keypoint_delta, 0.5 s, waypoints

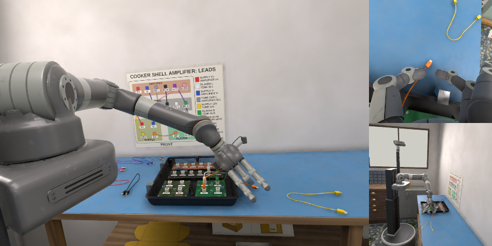R 223 397 745, 60 80 -2, 4 -6 -100, 21, tips 0 -23 158, 30 123 158, 0 21 160, -30 122 159. Base. Camera 437, -2 19 98, 100 8 0

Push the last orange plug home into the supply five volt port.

R530512505485511502477515492t500500500i500502498m500500500r500503497 B500500500
